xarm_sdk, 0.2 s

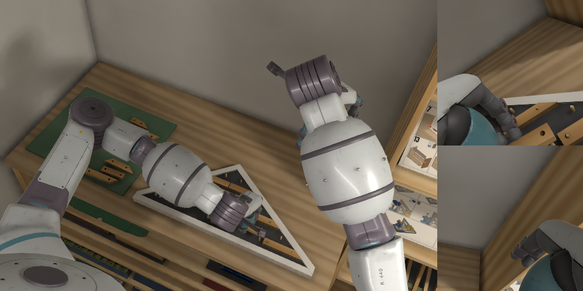R 716 60 568, 0 0 -100, 100 0 0, 119, tips 21 -14 152, 30 130 154, 6 130 155. L 632 171 79, 0 1 -100, -90 -43 0, 19, tips 21 -37 153, 34 -75 155, 9 -77 155. Base. Camera 54 -342 1391, 41 48 -78, 78 -62 3
right.set_servo_cartesian([716.3, 60.1, 568.1, -180.0, -0.2, 90.0])
right.set_gripper_position(850)
right.move_thumb(21.3, -13.6, 151.9)
right.move_index(29.9, 129.6, 153.6)
right.move_middle(5.7, 130.3, 154.5)
left.set_servo_cartesian([631.7, 170.6, 79.0, 179.9, 0.4, -64.7])
left.set_gripper_position(134)
left.move_thumb(20.9, -36.7, 152.8)
left.move_index(33.8, -75.3, 155.1)
left.move_middle(9.4, -76.5, 154.5)
base.move(0.0, 0.0, 0.0)

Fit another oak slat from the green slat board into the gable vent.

right.set_servo_cartesian([716.2, 60.2, 568.3, -180.0, -0.2, 90.0])
left.set_servo_cartesian([628.1, 168.1, 70.0, 182.0, -0.5, -62.2])
left.set_gripper_position(29)
left.move_thumb(21.7, -41.2, 151.9)
left.move_index(33.4, -72.8, 154.5)
left.move_middle(9.3, -74.9, 154.0)
